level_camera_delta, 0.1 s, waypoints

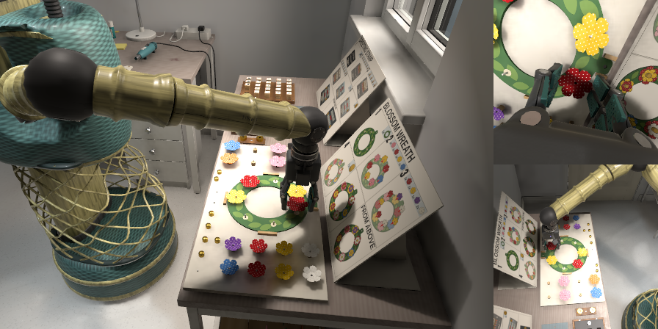R 138 632 658, -1 100 0, 100 1 -9, 56. Camera 694, 0 61 79, 100 0 0

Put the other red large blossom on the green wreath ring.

R501505498500499500498
